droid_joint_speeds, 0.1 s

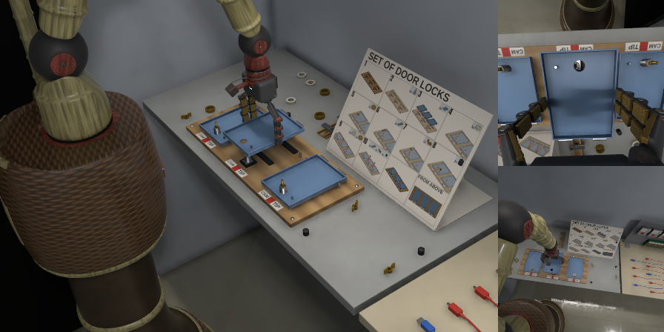R joints -4 20 41 100 2 18 -12, 496 36 901, 0 1 -100, -24 97 1, 129. Torso joints 349. Base. Camera 86 -1443 1959, 19 77 -61, 95 -31 -10

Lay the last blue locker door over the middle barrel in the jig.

[0.05, 0.05, 0.02, -0.04, 0.01, -0.03, -0.06, 0.15, 0.000, 0.000, 0.000, 0.00]
